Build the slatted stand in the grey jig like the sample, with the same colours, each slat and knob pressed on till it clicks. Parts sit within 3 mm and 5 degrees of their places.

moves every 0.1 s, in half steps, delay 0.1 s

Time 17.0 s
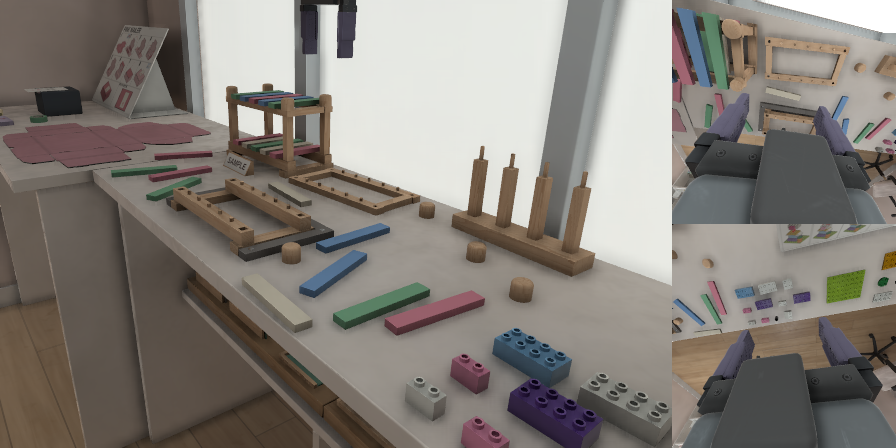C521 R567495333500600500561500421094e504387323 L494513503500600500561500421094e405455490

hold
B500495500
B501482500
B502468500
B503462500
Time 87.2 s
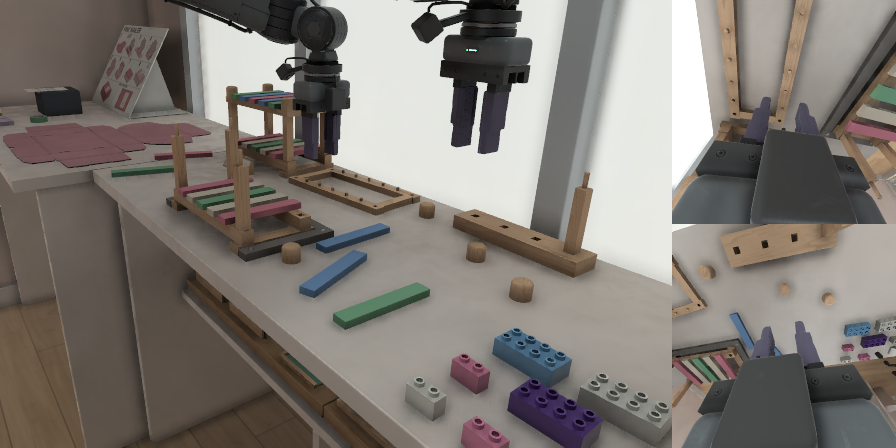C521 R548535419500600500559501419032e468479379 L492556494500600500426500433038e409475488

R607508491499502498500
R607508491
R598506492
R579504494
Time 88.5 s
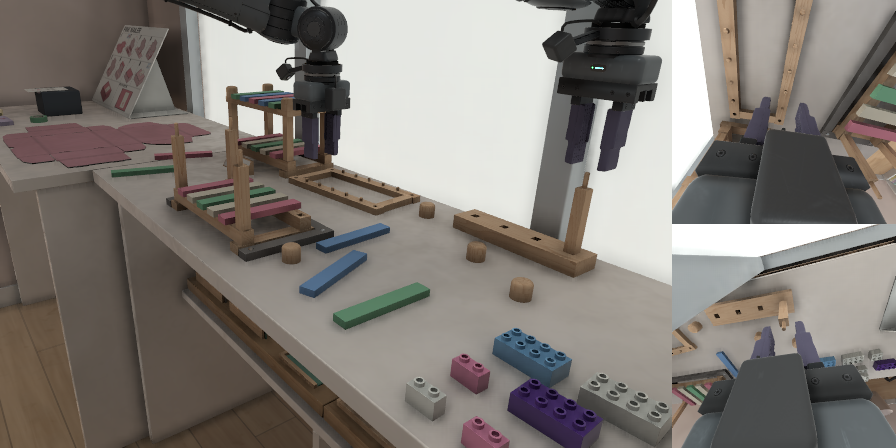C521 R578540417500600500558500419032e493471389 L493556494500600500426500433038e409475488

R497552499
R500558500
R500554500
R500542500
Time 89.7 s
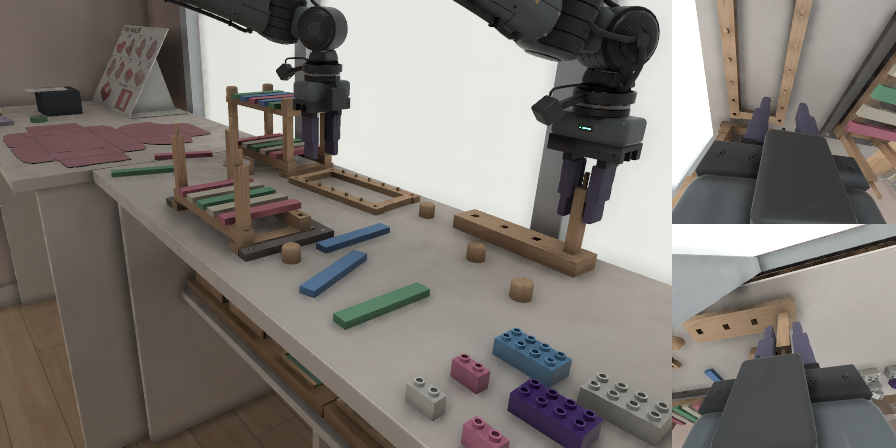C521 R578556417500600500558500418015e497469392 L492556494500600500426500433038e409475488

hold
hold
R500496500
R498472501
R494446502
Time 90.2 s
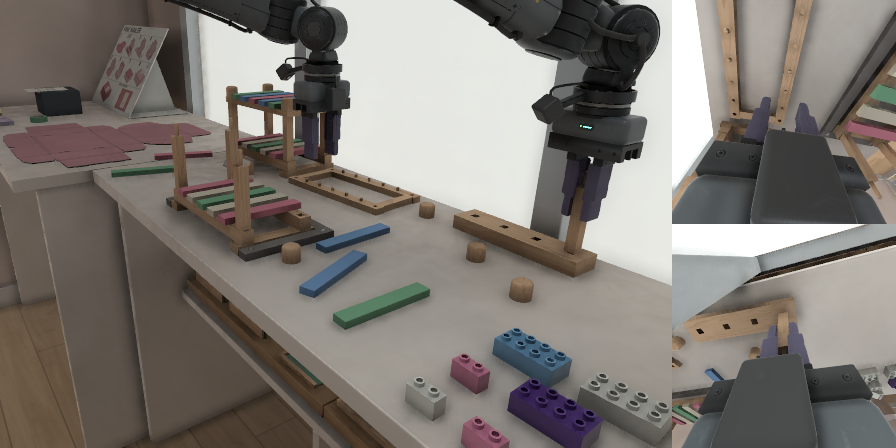C521 R578553417500600500558500418015e496470391 L492556494500600500426500433038e409475488

R476440505
R451450511
R421474519
R402496525
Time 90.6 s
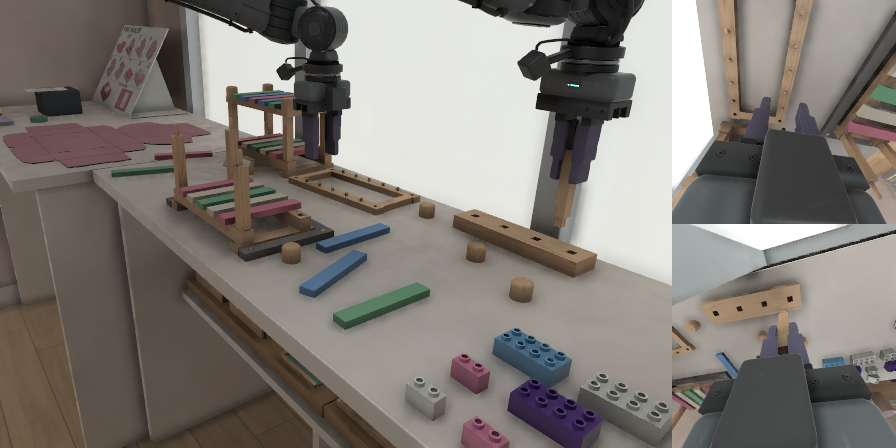C521 R568542420500600500558500418015e484475387 L493556494500600500426500433038e409475488

R396504525500498500500
R396506525
R398506526
R398504526499498503500
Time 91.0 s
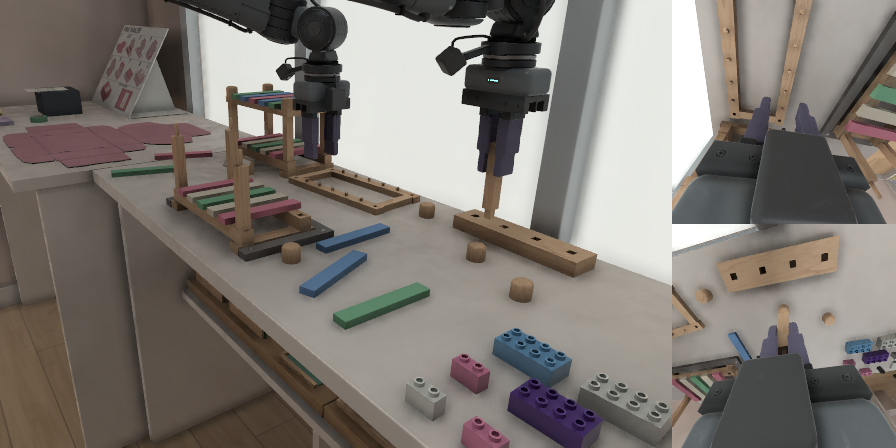C521 R545543425501600500558500419015e467479381 L492556494500600500426500433038e409475488

R398504526
R398506524
R398506524
R398504526500498500500
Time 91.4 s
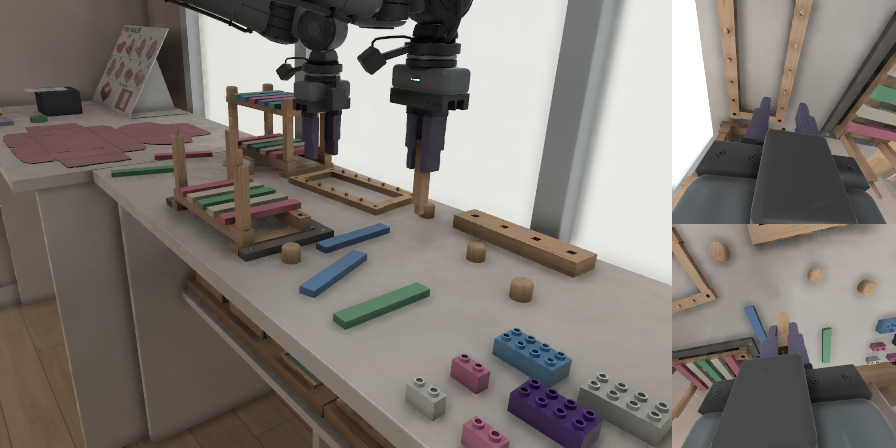C521 R522544431500600500559500419015e456479372 L492556494500600500426500433038e409475488

R400504526
R398504524
R398504524501498502500
R402504525
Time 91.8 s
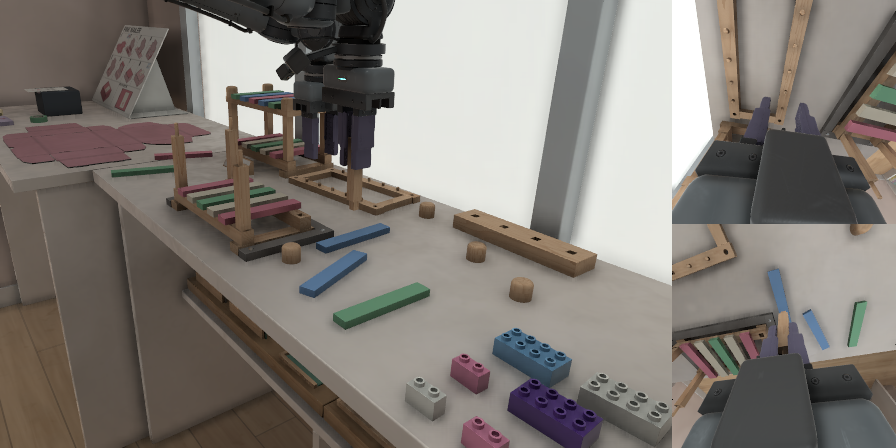C521 R500545437500600499560499420015e452478363 L492556494500600500426500433038e409475488

R420504520
R443504514
R469508508
R491514504
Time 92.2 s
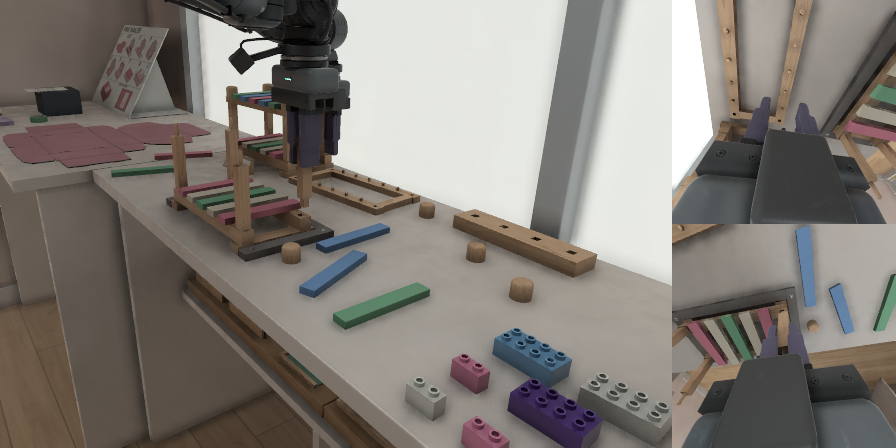C521 R486546440500600500560500420015e452477360 L492556494500600500426500433038e409475488

R500510500
R502504499
hold
hold
hold
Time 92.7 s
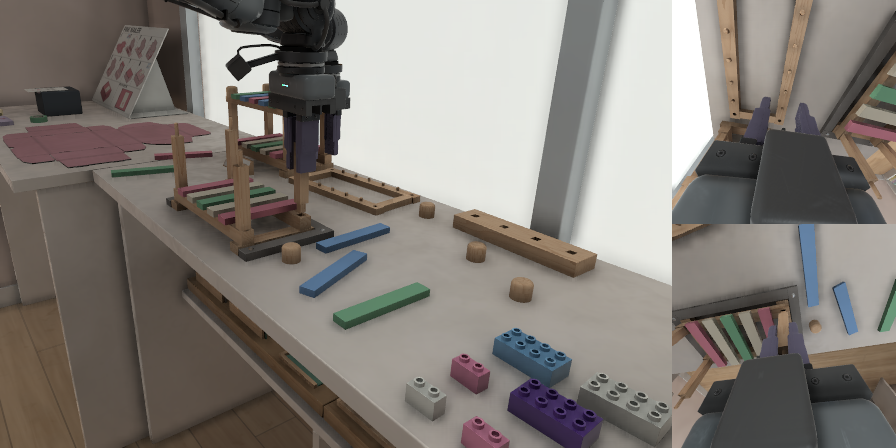C521 R486548440500600500560500420015e451477360 L492556494500600500426500433038e409475488

R500502500
R500506500
R500508500
R500508500e491500510
R500508500
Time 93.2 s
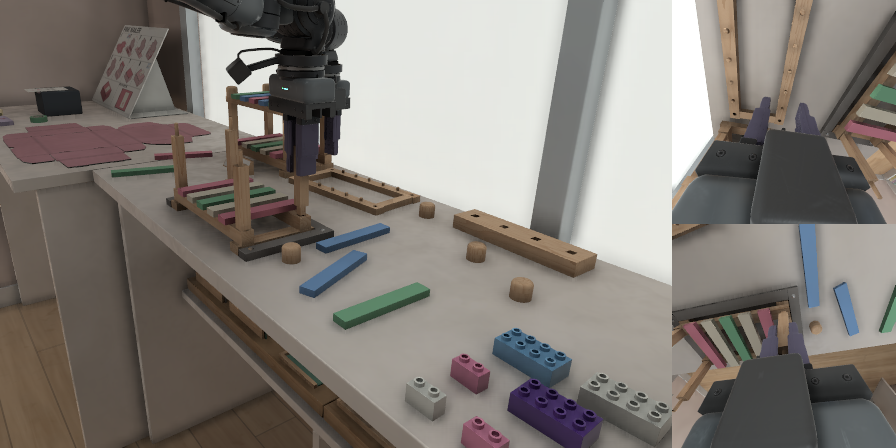C521 R486549440500600500560500420015e450477362 L492556494500600500426500433038e409474488

R500510500
R502510499
R500510500
R500512500
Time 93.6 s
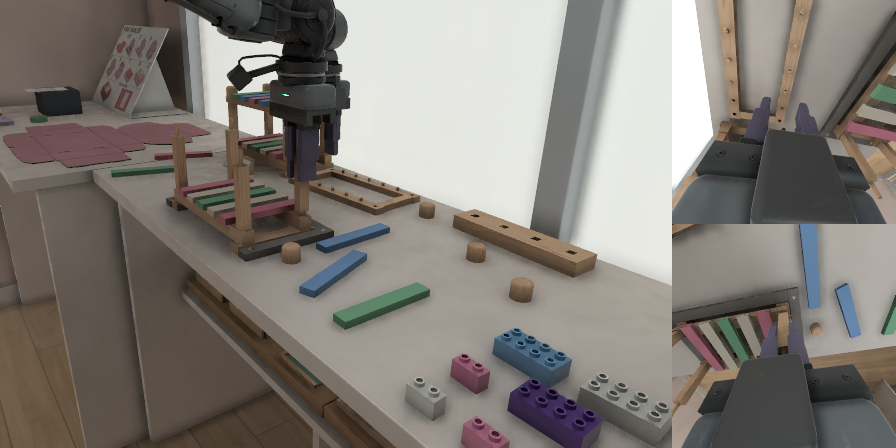C521 R486552440500600500560500420015e448477363 L492556494500600500426500433038e409474488

R500512500
R500508500
hold
hold
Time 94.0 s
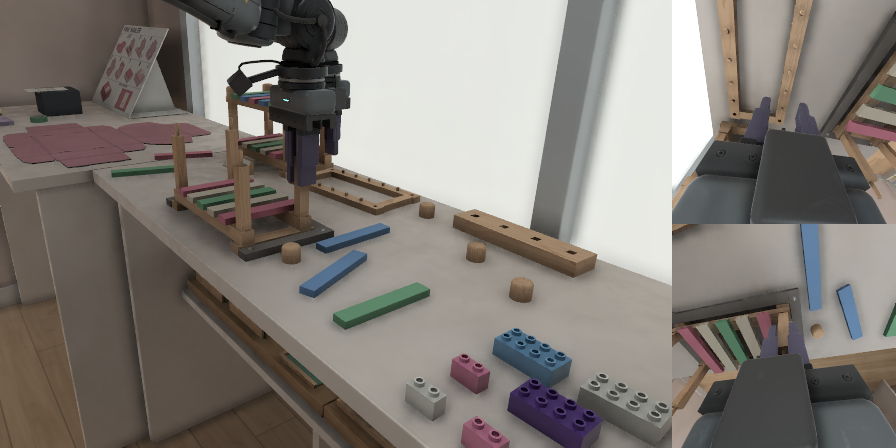C521 R486553440500600500560500420015e448477364 L493556494500600500426500433038e409474488

R500504500
R500502500502498499511
hold
R500502500500500500500
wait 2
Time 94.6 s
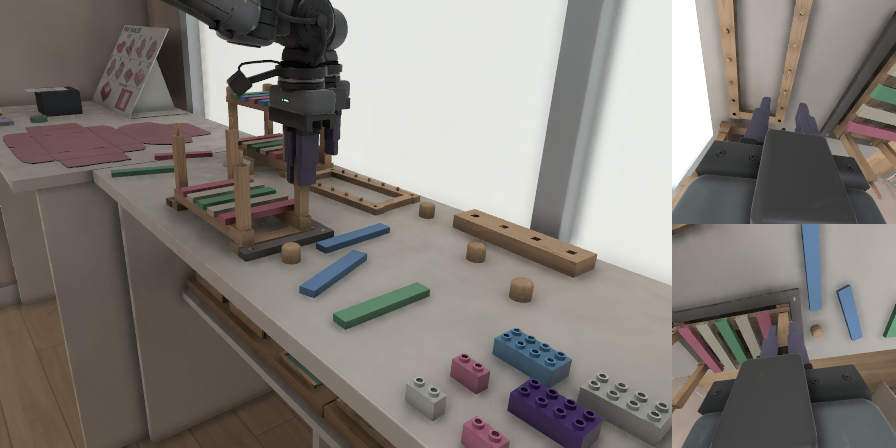C521 R486553440500600500561500421025e448477363 L493556494500600500426500433038e409474488

R500500500
R500494500
R500472500
R500444500
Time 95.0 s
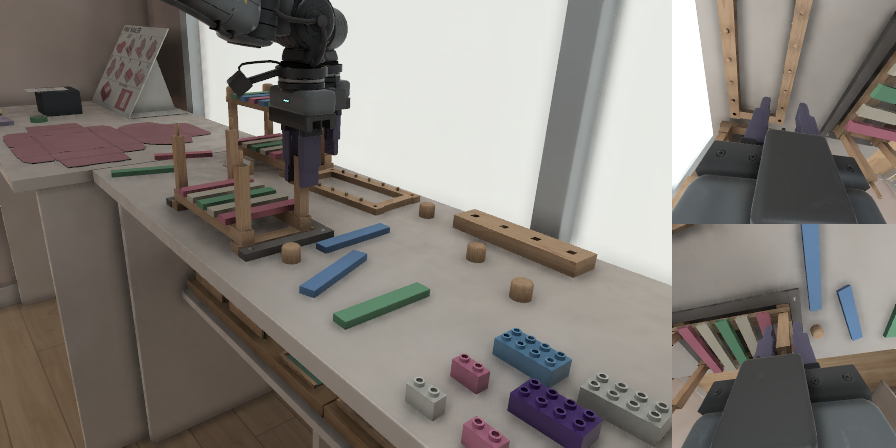C521 R486552440500600500561500421026e449477362 L492556494500600500426500433038e409474488

R503416501
R508404499 L503502497
R537418489 L511512485
R568444481500500500518 L521522472
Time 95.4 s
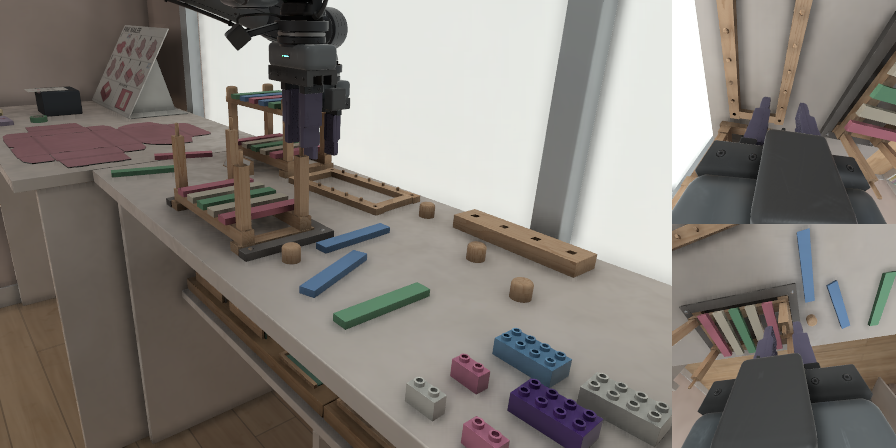C521 R488533440500600500561500421026e461477356 L493557494500600500426500433038e410474488

R587482475 L526526468
R595516474 L525524470
R593542475 L513520484
R591556474 L504512494
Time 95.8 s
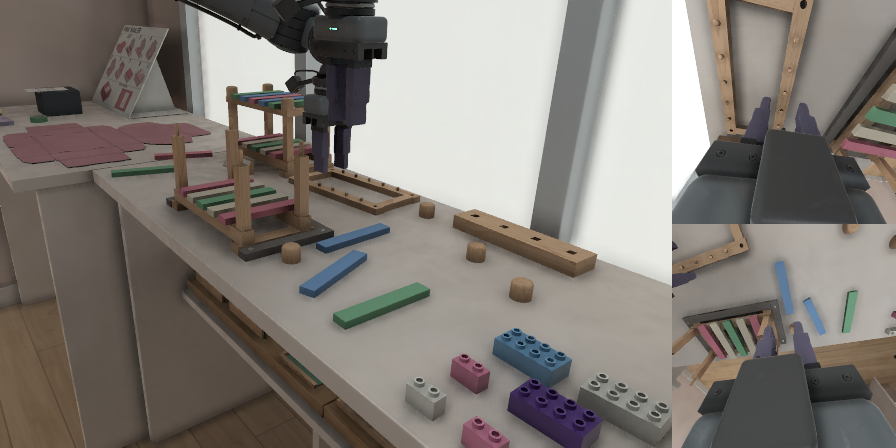C521 R507532434500600501561501421042e457478363 L498562487500600500426500433038e417472487

R589560475 L498506501
R589562475
R588562473
R588560473
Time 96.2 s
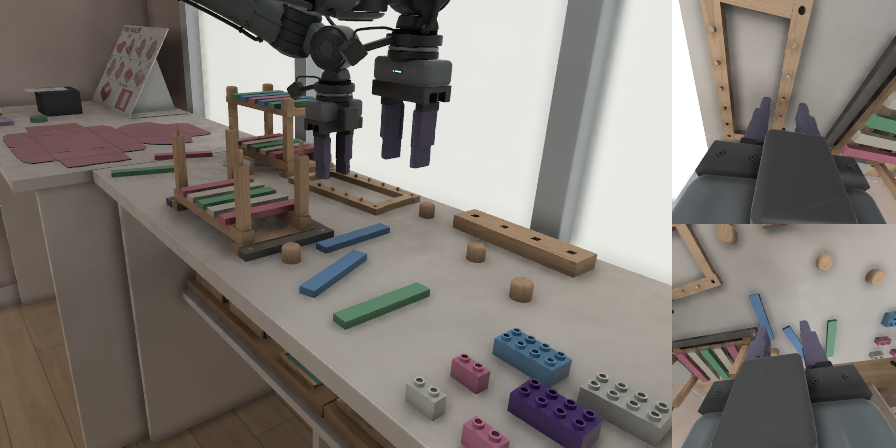C521 R527545428499600500561501421044e457479377 L498563487500600500426500433038e417472487

R589560475
R583560477
R559556485
R533550491
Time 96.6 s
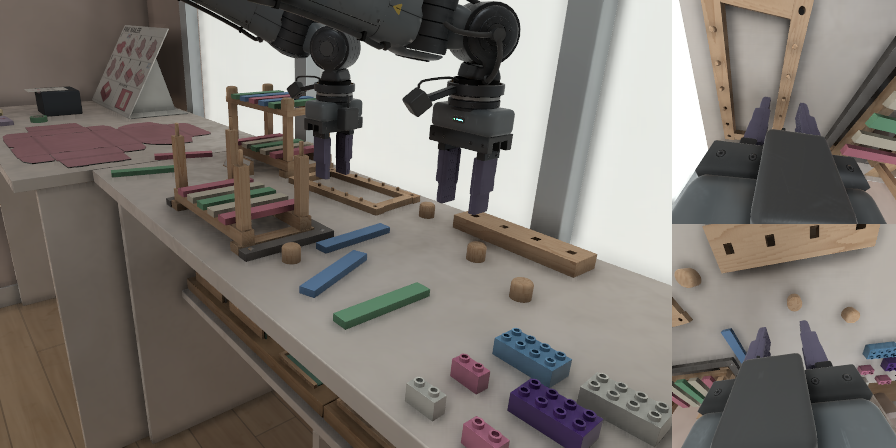C521 R545558423499600500561501421044e468478387 L498563487500600500426500433038e417472487

R514536497
R504518500
R500506500
R500502500
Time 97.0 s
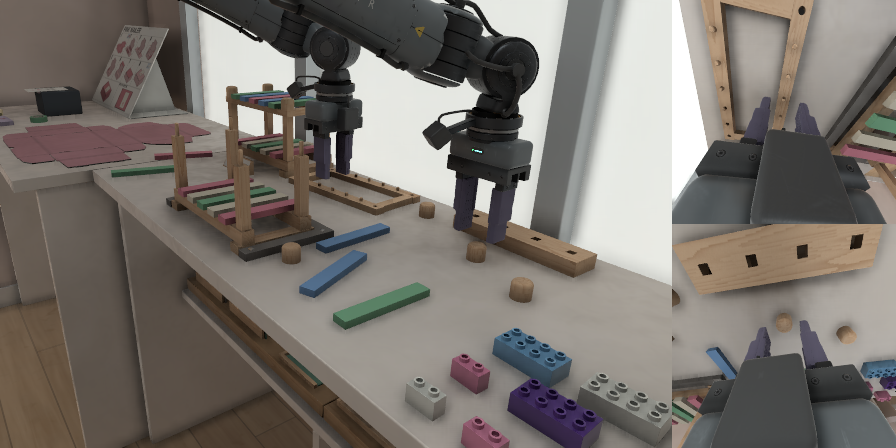C521 R548565422500600500561500421044e471477389 L498563487500600500426500433038e417472487

hold
hold
L500516500
L499534498
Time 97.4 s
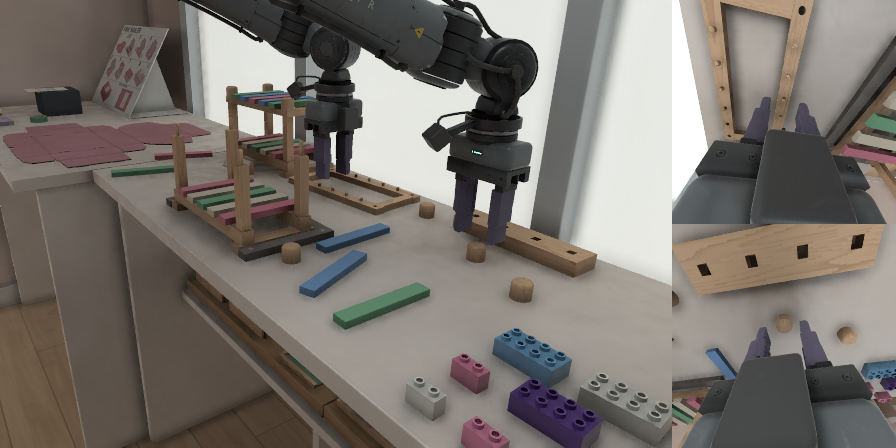C521 R548565422500600500561500421044e471477389 L498565487500600500426500433038e418471487

L499540498
L502538499
L500528500
L501514502
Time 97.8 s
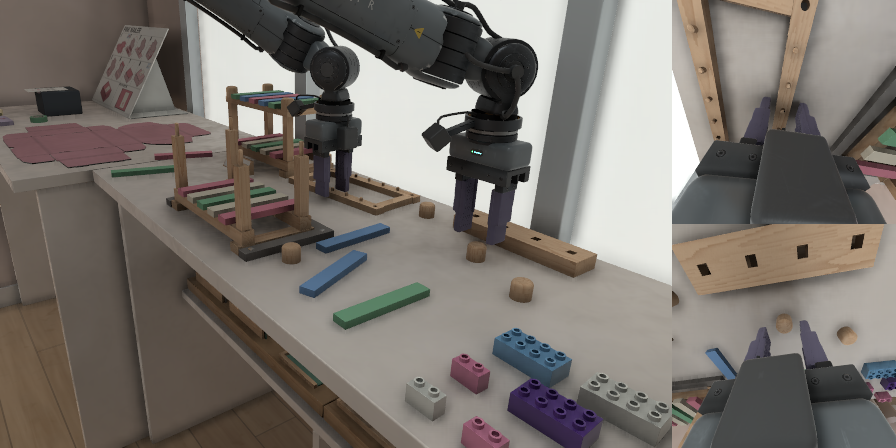C521 R548565422500600500561500421044e471477389 L498573487500600500426500433038e423469487

L500506500
hold
hold
L500500500500500500462
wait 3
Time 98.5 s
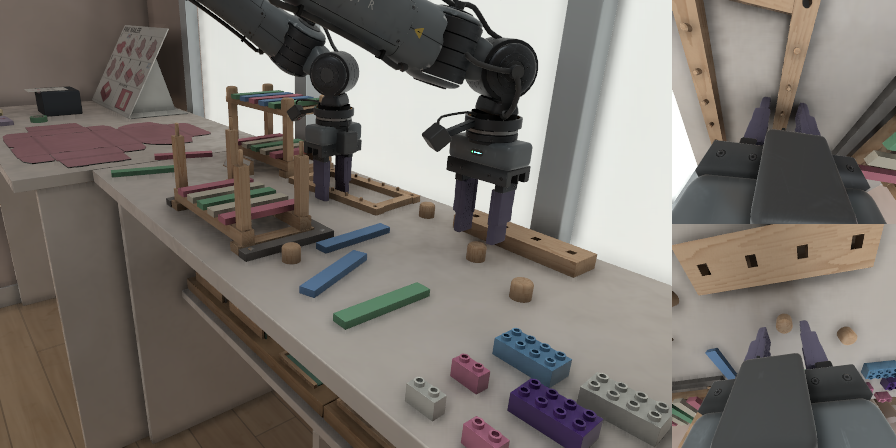C521 R548565422500600500561500421044e471477389 L498574487500600500426500433038e424469486

hold
hold
hold
hold
L500494500
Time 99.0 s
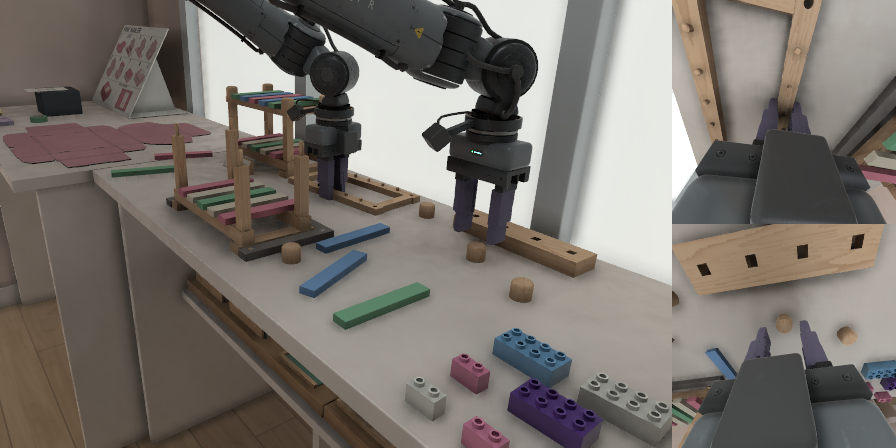C521 R548565422500600500561500421044e471477389 L498574487500600500426500433019e424469486

L499472498
L493446494
L480424482
L465410471500502500500
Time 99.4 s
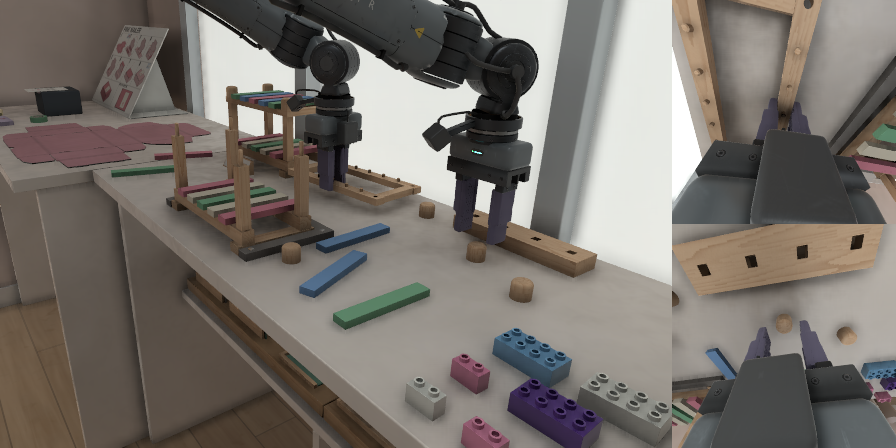C521 R548565422500600500561500421044e471477389 L497565486500600500426500433019e414473486

L452414461500504500500
L443422454
L438426448501504502500
L437426446
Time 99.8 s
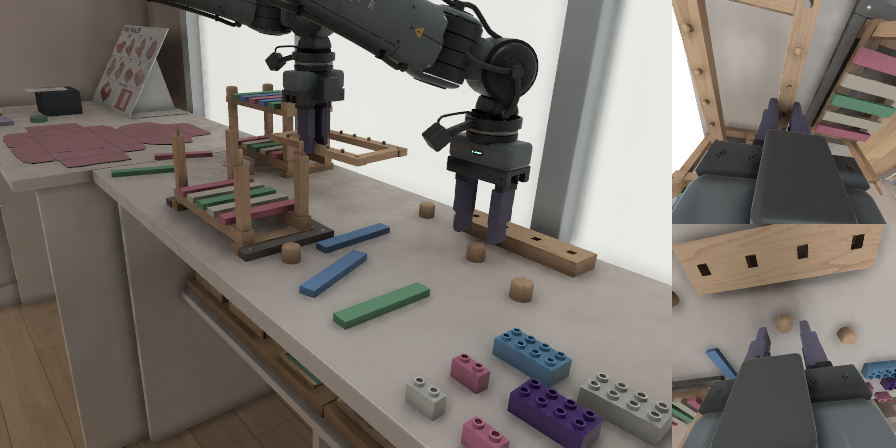C521 R548565422500600500561500421044e471477389 L486546477501600500424501435019e397478477

L436432444498504501500
L431442442
L423456434501504502500
L420472431501504502500
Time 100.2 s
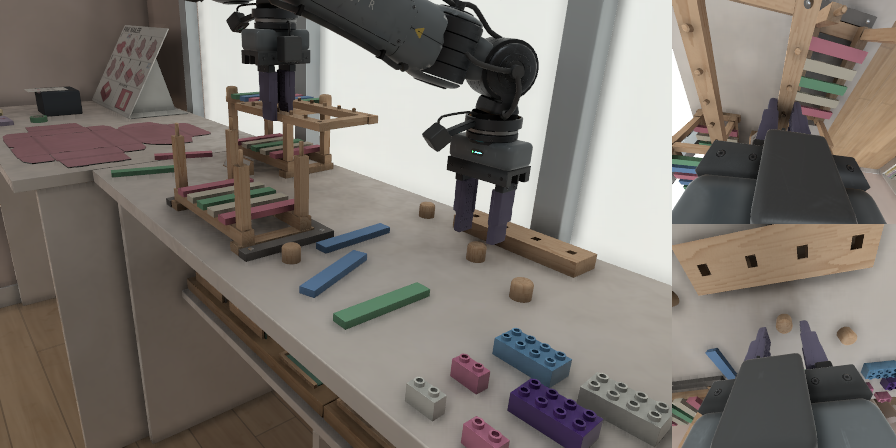C521 R548565422500600500561500421044e471477389 L471532464501600500423500437019e382479467

L419486429
L421498433498504501500
L440516449
L463530468
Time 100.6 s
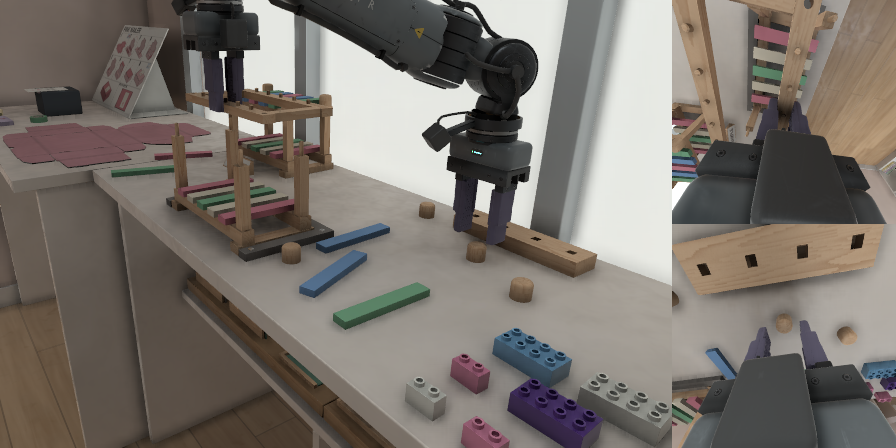C521 R548565422500600500561500421044e471477389 L454530450500600500421500439019e368477469

L486528486
L497520497500500500500
L500512500
hold
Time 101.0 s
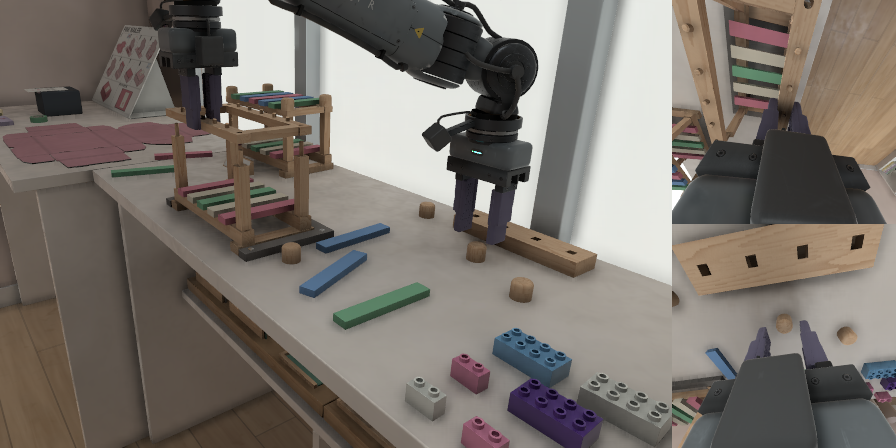C521 R548565422500600500561500421044e471477389 L451536447500600500421500439019e368477474

hold
L500500500
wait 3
L500504500
L500508500
L500508500
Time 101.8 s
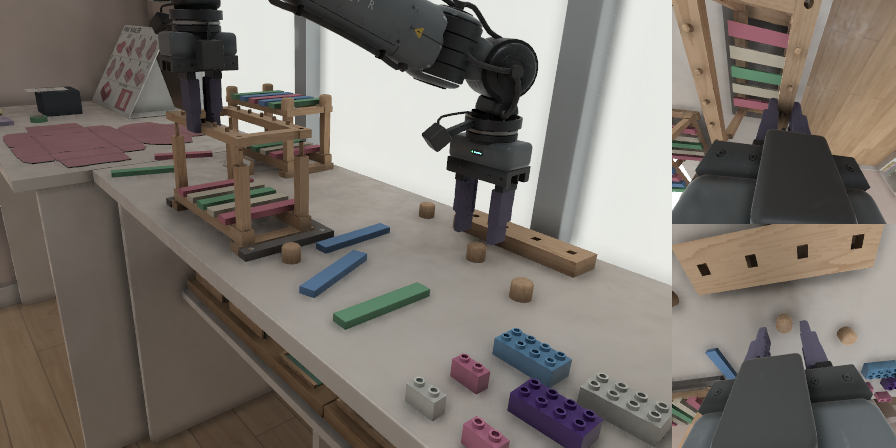C521 R548565422500600500561500421044e471477389 L451537447500600500421500439019e368477474

L500508500
L500508500
L500508500
L500510500
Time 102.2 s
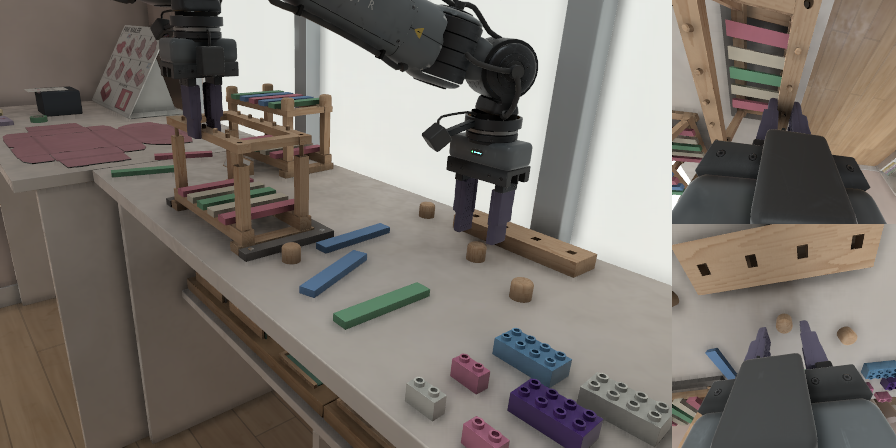C521 R548565422500600500561500421044e471477389 L451538447500600500421500439019e368477476

L500510500
L500508500
L500508500
L500508500
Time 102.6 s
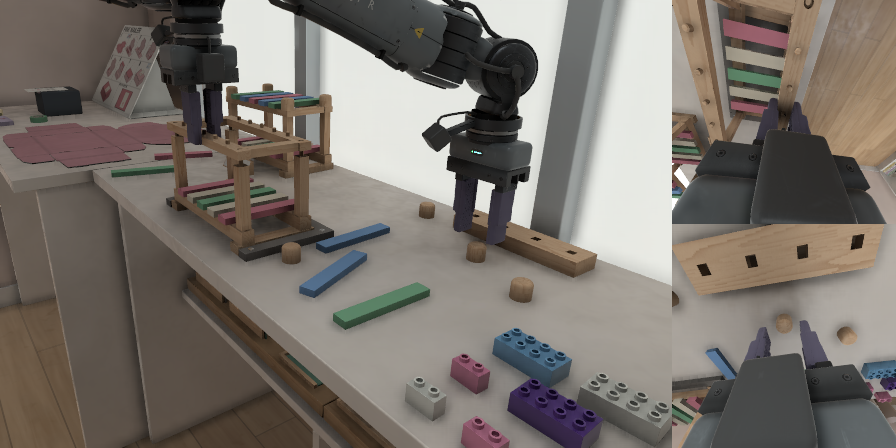C521 R548565422500600500561500421044e471477389 L451541447500600500421500439019e369477477

L500508500
L500508500
L500508500
hold
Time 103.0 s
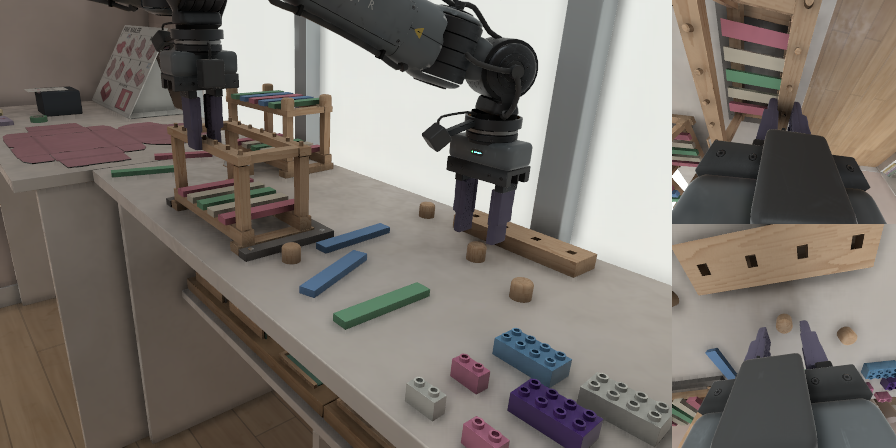C521 R548565422500600500561500421044e471477389 L451543447500600500421500439019e370477479

L500504500
hold
hold
R500522500
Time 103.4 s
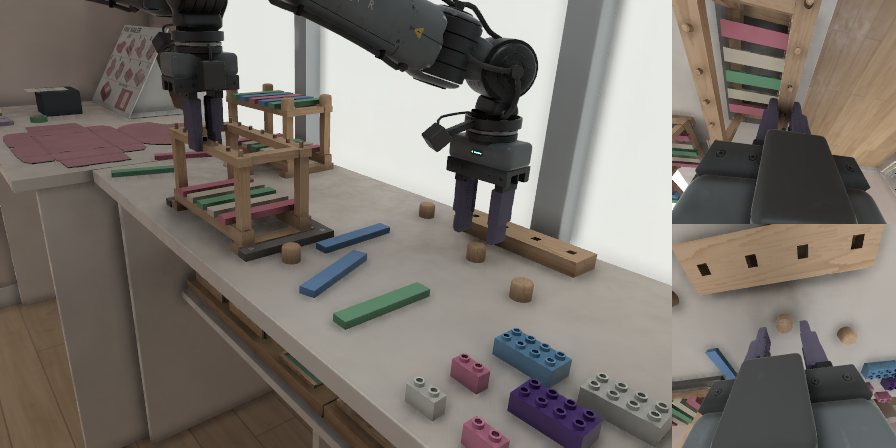C521 R548565422500600500561500421044e471477389 L451543447500600500421500439019e370477479

R500542500
R500538500
R500524500
R500512500
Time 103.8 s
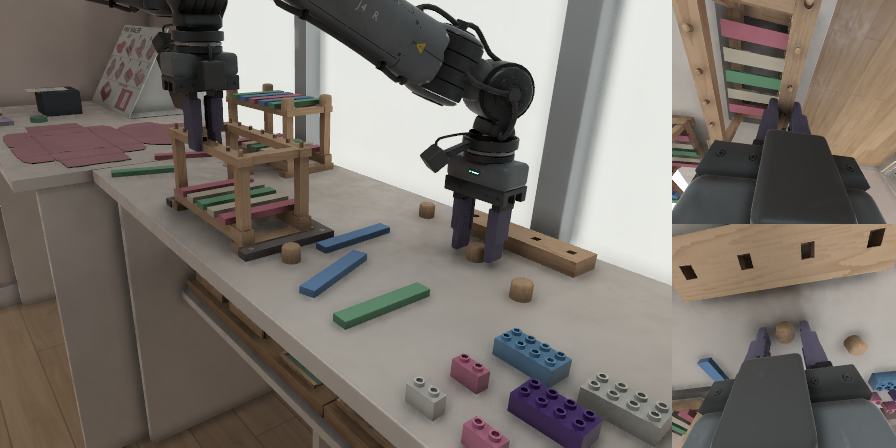C521 R548573422500600500561500421044e474476391 L451543447500600500421500439019e370477479

hold
hold
R499500498500500500460 L500504500500500500511
R499500498500500500460
R500500500500500500460
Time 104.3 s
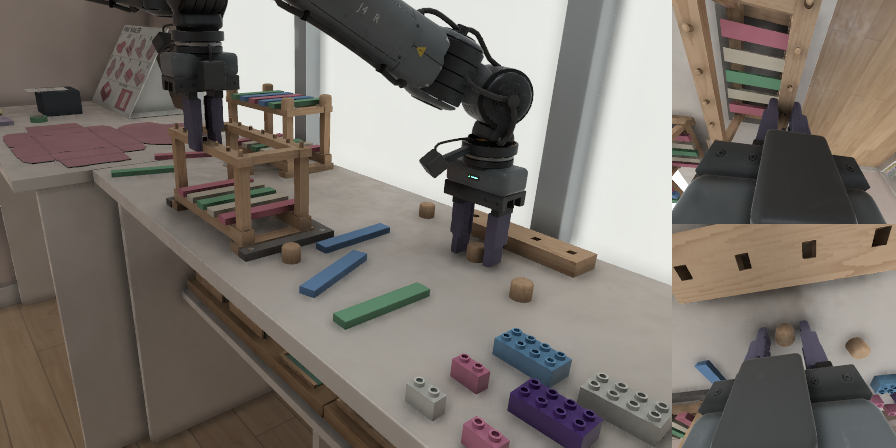C521 R548573422500600500561500421044e474476391 L451543447500600500421500439019e370477479

hold
R500498500500500500463
hold
R500496500 L500494500
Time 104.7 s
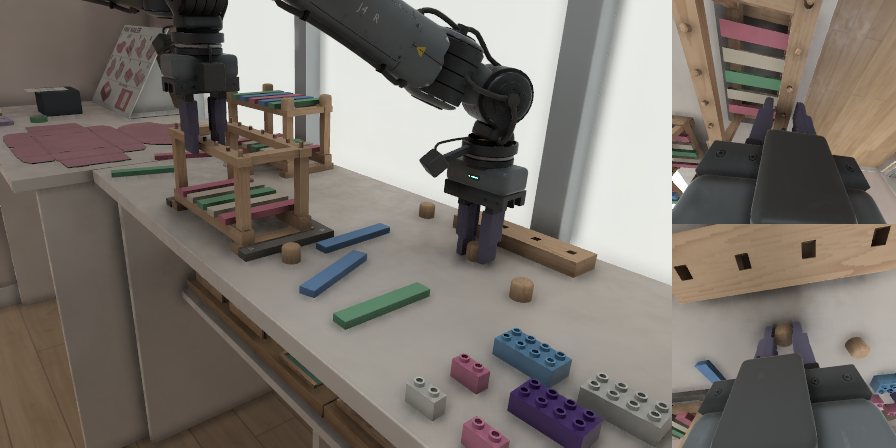C521 R548573422500600500561500421025e474476391 L451543447500600500421500439030e370477479

R495474504 L498474505
R487448510 L496452510
R459440526 L487446531500490500500
R434444540 L478450558500480500508
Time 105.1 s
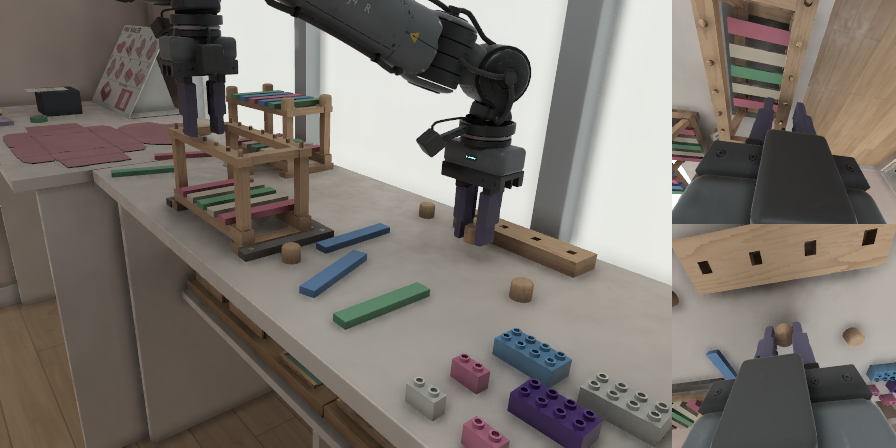C521 R542562426500600501561500421025e467478388 L449533452500600500424500435030e365477472

R416452554 L469472582501474502500
R413456557 L464494592501470502500
R414460554 L466506598502468499500
R412462555 L466514598502468499500
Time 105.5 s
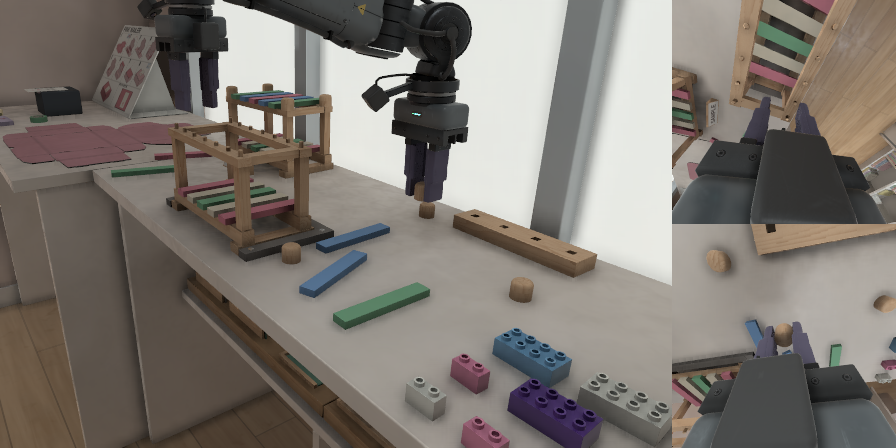C521 R523552438500600500561500421025e458479382 L442532473500600500440500420038e355473465

R413462557 L466524596500468500500
R415460556 L467530593500468500500
R414460554 L467534593502468499500
R415460556 L467538593502468499500
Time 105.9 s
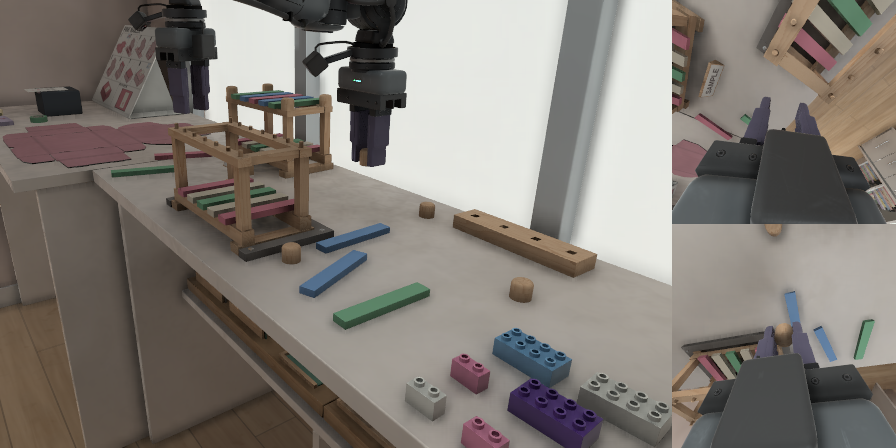C521 R506544449501600500561500421025e459479377 L435538491500600499459499409038e354471457

R413462557 L469538593502468499500
R413466557 L471536592502470499500
R411470558e530498531 L469536593501470502500
R411474558 L467538593501468502500
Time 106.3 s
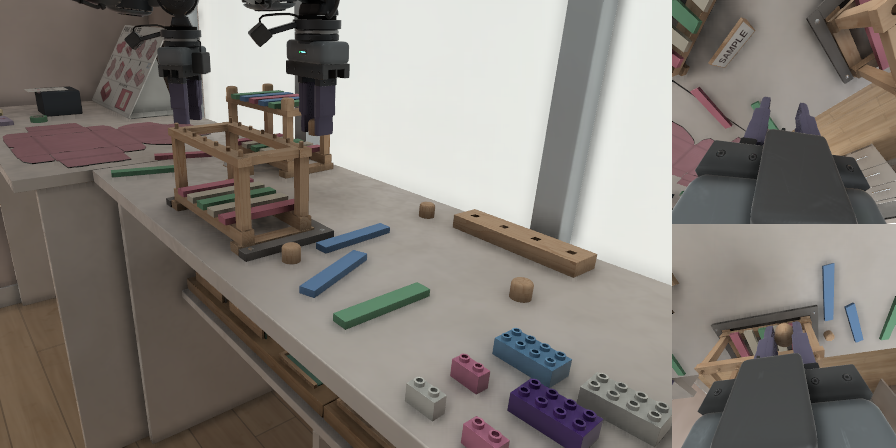C521 R486537462500600500561500421025e465479379 L427546511500600499482499402038e362474455

R410480560 L469538593502468499500
R408486559 L466536592502470499500
R408492559 L466536592501470502500
R411496558 L466536592501468502500
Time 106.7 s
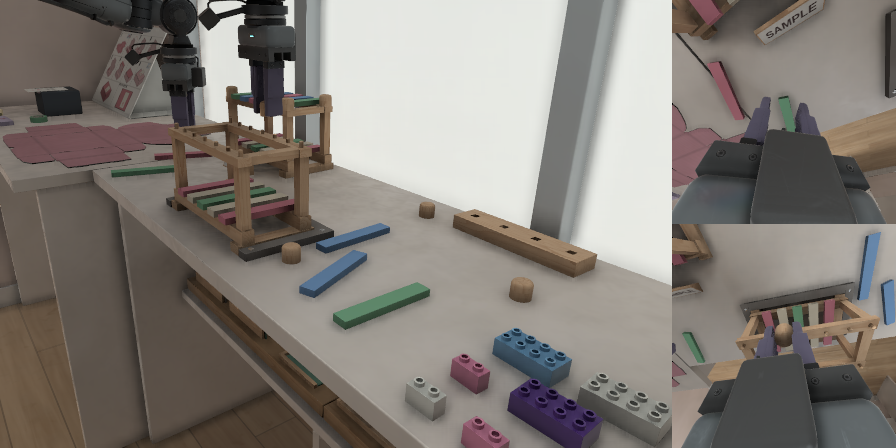C521 R466533475500600500561500421025e465478390 L420555532500600499506499400038e371477462

R425498550 L468536591502468499500
R443500536 L469536588502470499500
R471508518 L474530573500476500500
R491514504 L481520553500482500500
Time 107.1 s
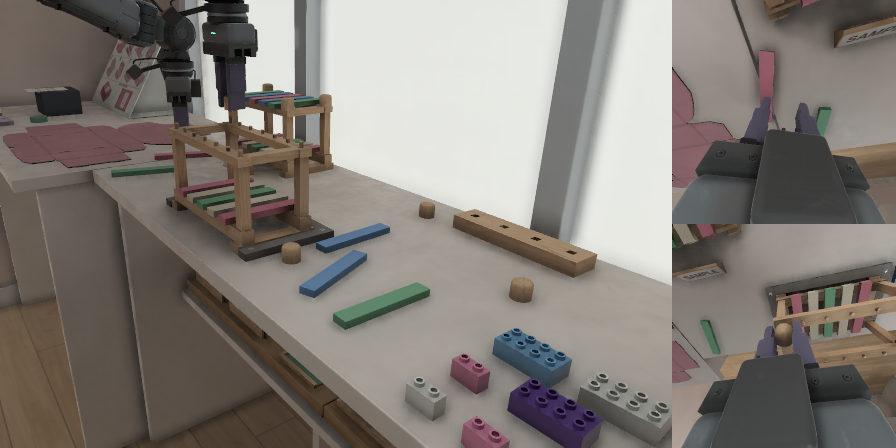C521 R454534483500600500561500421025e459476399 L413562551500600499528499404038e376479475

R501512497 L491516525
L496512506
L500506500
hold
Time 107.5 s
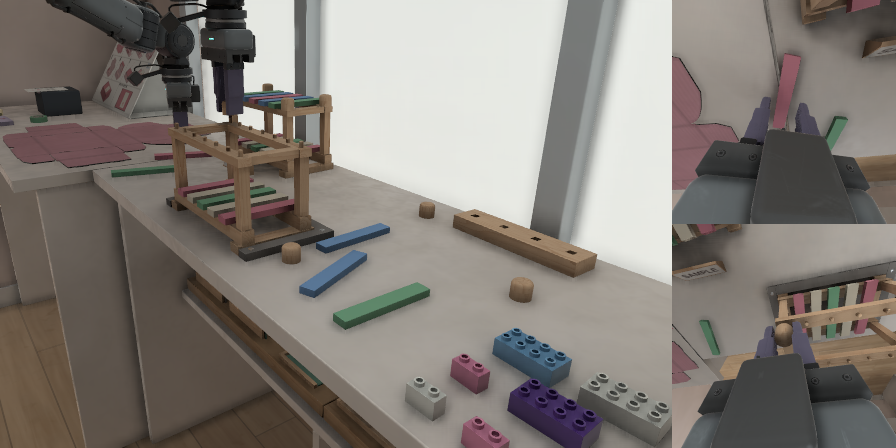C521 R454535483500600500561500421025e458476398 L412565554500600500531500405038e377478478

R500500500
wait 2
R500504500
R500506500
R500508500e497502493
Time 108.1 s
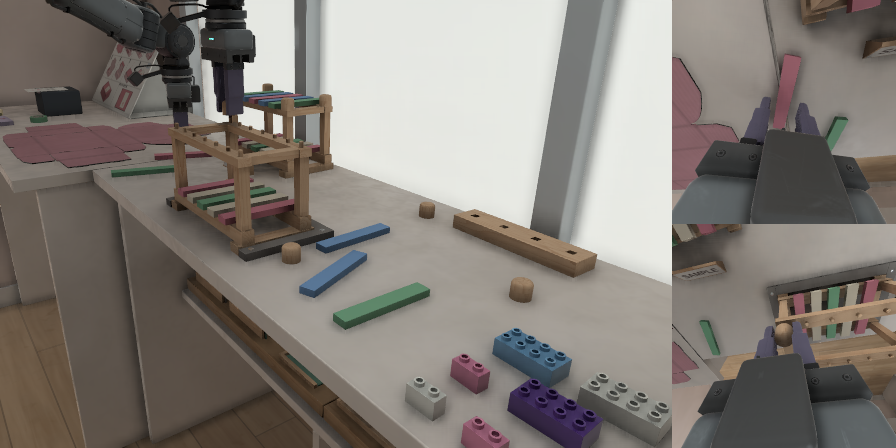C521 R454536483500600500561500421025e457476398 L412565554500600500531500405038e377478478

R500510500e496502491
R500514500e493502494
R498516501e491500495
R500514500e492500497
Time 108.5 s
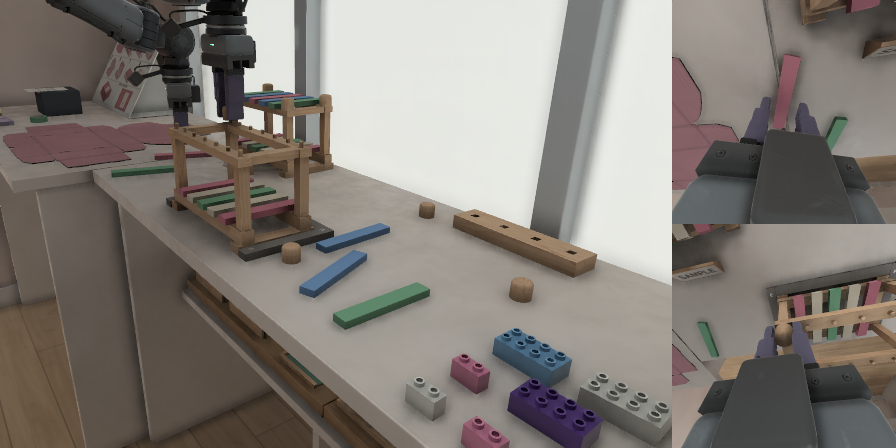C521 R454539483500600500561500421025e456476397 L412565554500600500531500405038e377478478

R502514499e494500496
hold
hold
hold
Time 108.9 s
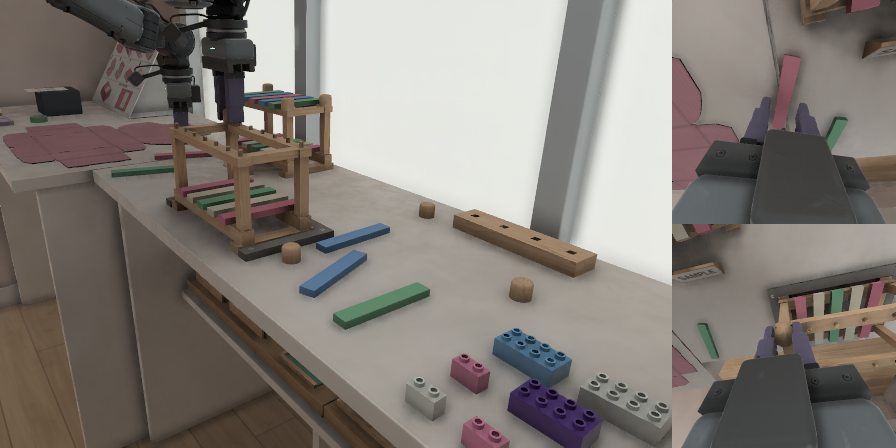C521 R454539483500600500561500421025e456476397 L412565554500600500531500405038e377478478

R500508496 L500524500
R500502496 L500544500
L499540498
R499502498 L500524500
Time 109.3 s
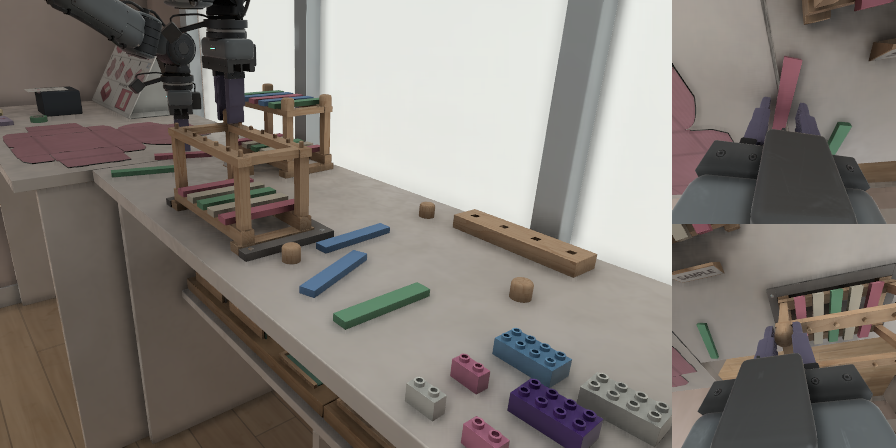C521 R454539483500600500561500421025e456476396 L412571554500600500531500405038e376478482

L502512499
L500504500
hold
R499502498498500501510 L498500501500500500462
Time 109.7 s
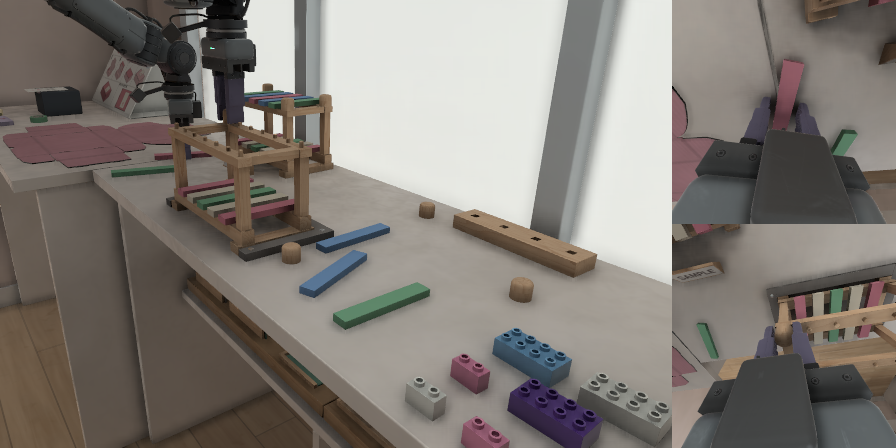C521 R454539483500600501561500421025e456476396 L412573554500600500531500405038e376478482

R499502498498500501507
hold
hold
hold
